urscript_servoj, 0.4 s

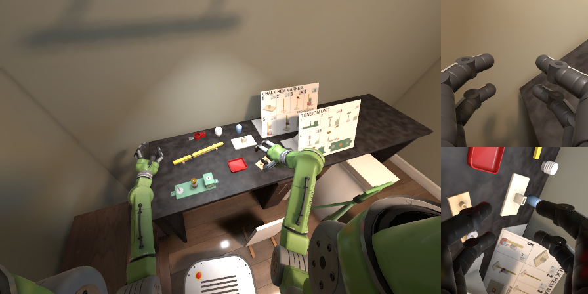R joints 25 -26 48 103 63 -104 -17, 524 -269 207, 70 22 -68, 55 45 71, 44, tips 18 -30 147, 18 30 146, -18 30 146, -18 -30 146. L joints 11 -27 44 76 57 -14 2, 640 262 185, 100 2 -8, -4 -79 -61, 42, tips 18 29 147, 18 -29 147, -18 -29 147, -18 29 147. Torso joints 733. Base. Head -8 50. Camera 109 -11 785, 64 -9 -77, -14 -99 0
servoj([0.4414, -0.4567, 0.8360, 1.7914, 1.0911, -1.8173, -0.2893]) # right
rq_move(166) # right
set_thumb([0.018, -0.030, 0.147]) # right
set_index([0.018, 0.030, 0.146]) # right
set_middle([-0.018, 0.030, 0.146]) # right
set_ring([-0.018, -0.030, 0.146]) # right
servoj([0.1906, -0.4704, 0.7678, 1.3193, 0.9965, -0.2466, 0.0408]) # left
rq_move(169) # left
set_thumb([0.018, 0.029, 0.147]) # left
set_index([0.018, -0.029, 0.147]) # left
set_middle([-0.018, -0.029, 0.147]) # left
set_ring([-0.018, 0.029, 0.147]) # left
set_torso([0.733])
set_base([0.000, 0.000, 0.0000])
set_head([-0.1405, 0.8716])

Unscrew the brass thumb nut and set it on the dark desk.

servoj([0.3142, -0.3106, 0.9019, 1.6671, 0.9184, -2.2773, -0.6383]) # right
set_thumb([0.018, -0.031, 0.147]) # right
set_index([0.018, 0.030, 0.147]) # right
set_middle([-0.018, 0.030, 0.147]) # right
set_ring([-0.018, -0.030, 0.147]) # right
servoj([0.3150, -0.4704, 0.6011, 1.6307, 1.1266, -0.8227, -0.5847]) # left
rq_move(170) # left
set_base([0.000, 0.000, -0.0001])
